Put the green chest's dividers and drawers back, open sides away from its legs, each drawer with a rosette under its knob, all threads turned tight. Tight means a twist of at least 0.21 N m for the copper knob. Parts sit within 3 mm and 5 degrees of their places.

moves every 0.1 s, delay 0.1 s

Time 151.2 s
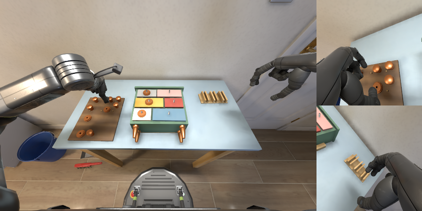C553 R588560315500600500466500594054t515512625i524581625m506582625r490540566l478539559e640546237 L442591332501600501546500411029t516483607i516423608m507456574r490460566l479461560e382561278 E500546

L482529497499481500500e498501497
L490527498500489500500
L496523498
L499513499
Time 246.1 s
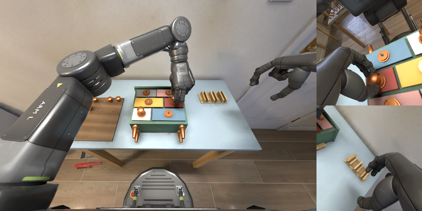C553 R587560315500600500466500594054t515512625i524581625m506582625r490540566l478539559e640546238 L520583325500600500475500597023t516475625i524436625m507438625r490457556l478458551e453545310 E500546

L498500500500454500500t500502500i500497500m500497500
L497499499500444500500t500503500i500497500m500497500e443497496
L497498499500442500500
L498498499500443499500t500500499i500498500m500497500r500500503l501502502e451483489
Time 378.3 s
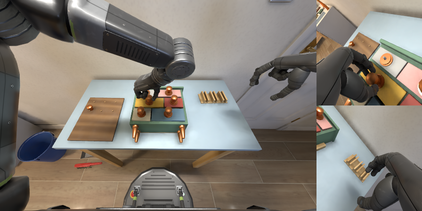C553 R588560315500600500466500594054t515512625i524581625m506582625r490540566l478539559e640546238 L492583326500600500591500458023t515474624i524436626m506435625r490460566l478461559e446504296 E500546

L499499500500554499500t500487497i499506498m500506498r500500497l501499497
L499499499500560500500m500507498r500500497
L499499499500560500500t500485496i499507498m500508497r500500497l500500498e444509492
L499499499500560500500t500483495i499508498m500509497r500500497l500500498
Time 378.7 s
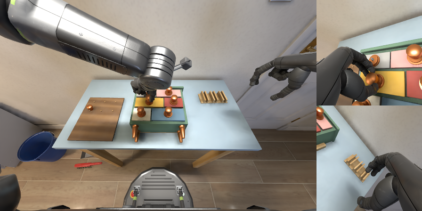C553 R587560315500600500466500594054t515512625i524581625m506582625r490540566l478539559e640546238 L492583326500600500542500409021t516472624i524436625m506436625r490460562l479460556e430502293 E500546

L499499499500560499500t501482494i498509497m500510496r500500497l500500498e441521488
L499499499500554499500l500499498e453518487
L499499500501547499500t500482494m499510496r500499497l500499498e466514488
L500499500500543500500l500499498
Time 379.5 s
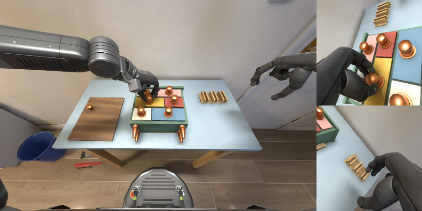C553 R588560315500600500466500594054t515512625i524581625m506582625r490540566l478539559e640546237 L492583325500600500418500443020t515472624i523437625m506437625r490459557l478459552e400518287 E500546

L499499500501542500500
L499499500500544500500
L499499500500548500500
L499500499500555500500e530524525
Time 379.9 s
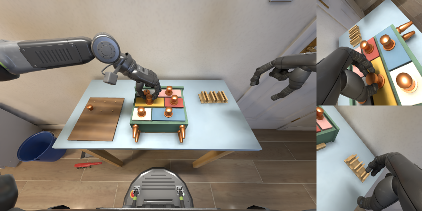C553 R588560315500600500466500594054t515512625i524581625m506582625r490540566l478539559e640546237 L492583326500600500400500496020t515472624i523437625m506437625r490458556l478459551e399532293 E500546

L499500499500559500500
L500499499501562500500e549510526
L500499499501561500500t499482495i500508498
L499499499501560500500e553500518
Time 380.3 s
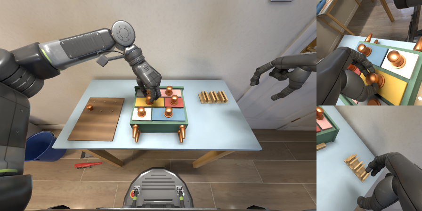C553 R588560315500600500466500594054t515512625i524581625m506582625r490540566l478539559e640546237 L492583326500600500428500569020t516472624i523437625m506437625r490458556l478459551e413540303 E500546

L499500499500543501500
L500499499500520501500
hold
L499499499
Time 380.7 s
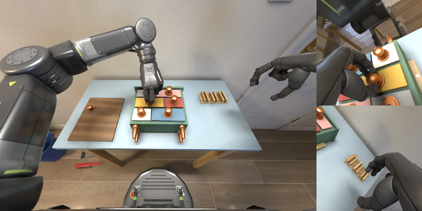C553 R588560315500600500466500594054t515512625i524581625m506582625r490540566l478539559e640546237 L492584326501600499479501598020t516472624i524437625m506437625r490458556l478459551e427541308 E500546

hold
Lt499489497i499504499m500506498
Lt500498500i500501500m500501500
L499499499501498501500t500501500i500499500m500499500
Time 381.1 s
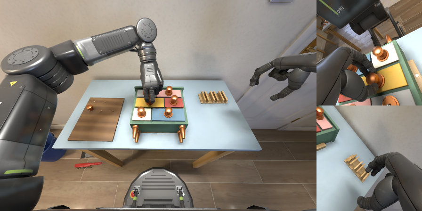C553 R588560315500600500466500594054t515512625i524581625m506582625r490540566l478539559e640546237 L492584326501600499479501598020t515472624i524437625m506437625r490458556l478459551e428541308 E500546

L499499499501494501500t500501500i500499500m500499500
L499500499500484500500t500502500i500498500m500498500
L499500499500466499500t500502500i500497500m500497500e471499492
L498500499500450500500t500502500
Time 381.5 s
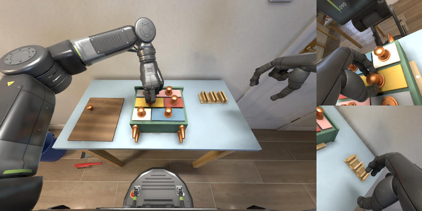C553 R588560315500600500466500594054t515512625i524581625m506582625r490540566l478539559e640546237 L492584326500600500470500595024t515474624i525435625m506435625r490458556l478459551e426541308 E500546

L498498499500443500500i500498500m500498500e451494480
L498499499500441499500i500498500m500498500r500502503l500501504
L499499499500442499500i499499500r500502506l500501503e458484474
L500499499500443499500i499499500l501503504
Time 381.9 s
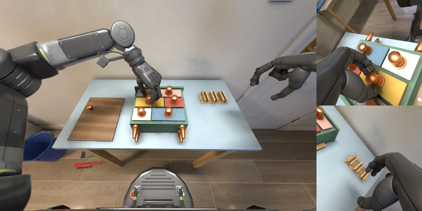C553 R588560314500600500466500594054t515512625i524581625m506582625r490540566l478539559e640546237 L492584326499600500413499549029t515476624i525432625m506432625r490458557l478459552e408539300 E500546

Re501500500 L500498499501449499500l501502503e478465475
L499499498501455499500r500500502l501501503
L499498499500458499500r500500502
L499499499499460499500r500500502l500500502e507461486
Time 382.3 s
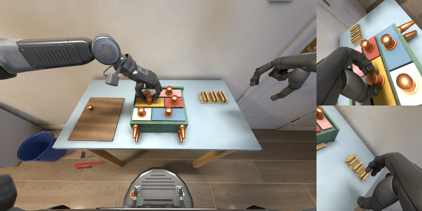C553 R588560315500600500466500594054t515512625i524581625m506582625r490540566l478539559e640546237 L492584326500600501402500478030t515476624i524431625m506431625r490460562l479461557e398527290 E500546

L499499499500462500500r500500502
L499499499500461500500r500500502e515472495
L500499499500460500500l500499501e513495507
L500498500500458500500e515506515
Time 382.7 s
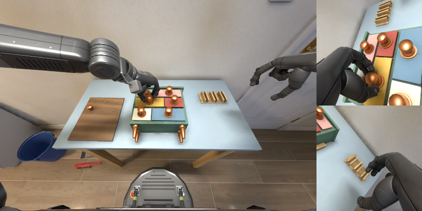C553 R588560315500600500466500594054t515512625i524581625m506582625r490540566l478539559e640546238 L492584326500600500428500431030t515476624i524431625m506431625r490460565l479462559e402513286 E500546

L499499500500452500500
L499499500500447500500
L500499500500443500500e554480514
L500499500500441500500
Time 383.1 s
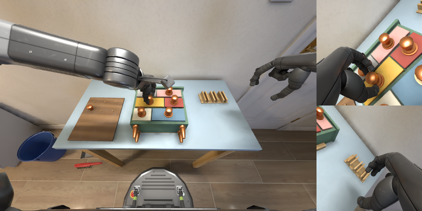C553 R588560315500600500466500594054t515512625i524581625m506582625r490540566l478539559e640546237 L492584326500600500485500401030t515476624i524431625m506431625r490460566l479461560e413512292 E500546

L499499500500441500500e558488510
L499499499500441500500
L499499499500441501500e551495505
L499500498499443500500
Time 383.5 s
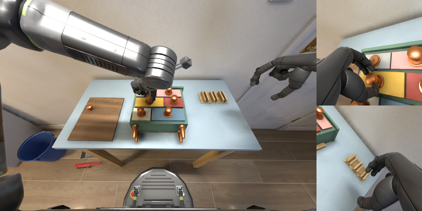C553 R588560315500600500466500594054t515512625i524581625m506582625r490540566l478539559e640546238 L492583326501600501563500422030t515476624i524431625m506431625r490460566l479461560e434507297 E500546

L499499499500458500500e529501502
L499500499499480500500
hold
L499499499500500500500
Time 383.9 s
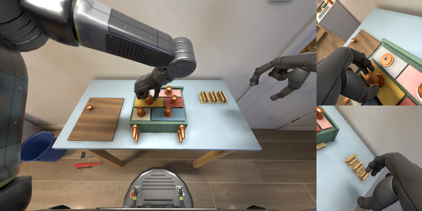C553 R587560315500600500466500594054t515512625i524581625m506582625r490540566l478539559e640546238 L492584326500600500595500470030t515476624i524431625m506431625r490460566l479461560e446507298 E500546

L499499499
hold
Lt500496500i500503500m500504500
Lt500495500i500505500m500505500
